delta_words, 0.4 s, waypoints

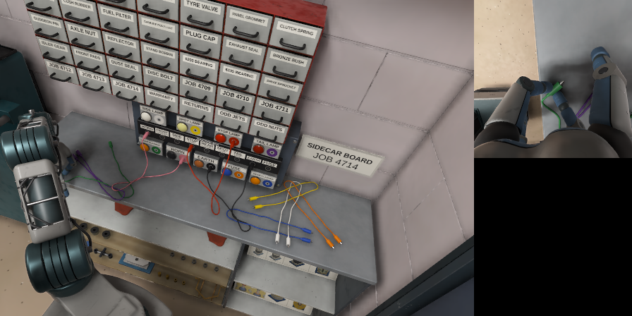R -544 927 763, -6 99 12, 88 0 48, 8, tips 0 -14 156, 97 0 156, 0 13 156, -97 0 156. Base. Camera 1644, 10 70 71, 99 -14 0

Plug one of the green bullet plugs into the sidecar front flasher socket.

R right 2 near 3 tipaway 18 tipleft 10 close 8t500502500i503500498m500495498r497500498 B500500500
